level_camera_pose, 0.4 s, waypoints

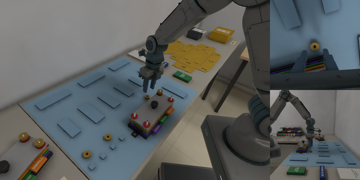R 108 475 601, 0 100 0, 78 0 63, 37. Base. Camera 543, 5 63 77, 100 -9 0
R527619400500600500578500563037 B500500500

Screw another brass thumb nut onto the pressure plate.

R527625400500600500561500579037
